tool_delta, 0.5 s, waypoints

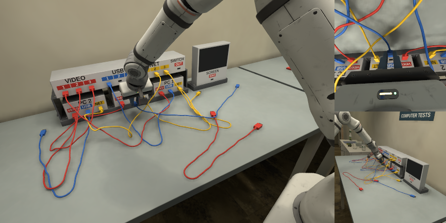R -150 356 656, -23 85 48, -90 0 -44, 15. Camera 412, -2 53 85, 100 5 0

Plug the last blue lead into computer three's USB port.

R482500512500500500485
